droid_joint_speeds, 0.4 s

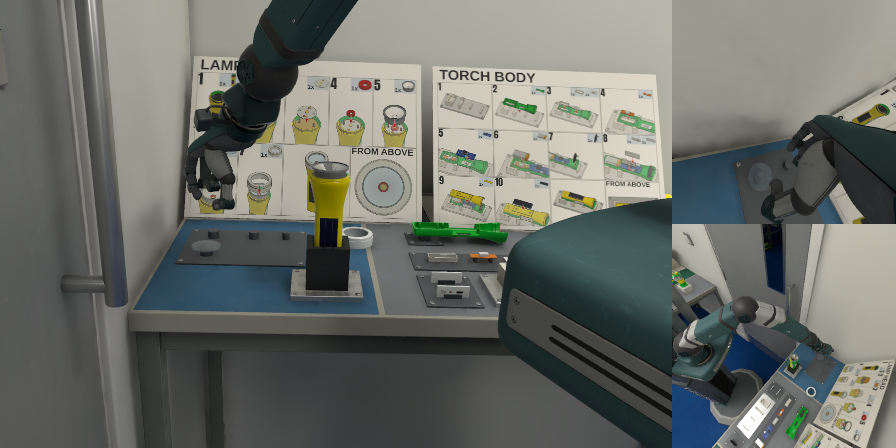R joints -18 52 84 7 8, 698 226 79, -3 8 -100, 98 19 -1, 30, tips 16 16 107, 16 78 108, 6 43 74. Torso joints 707. Camera -135 470 372, 82 -45 -34, -47 -88 4

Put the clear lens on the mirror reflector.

[0.00, 0.21, -0.10, -0.11, 0.02, 0.69, 0.000, 0.000, 0.000, 0.000, 0.000, 0.000, 0.000, 0.000, 0.000, 0.000]
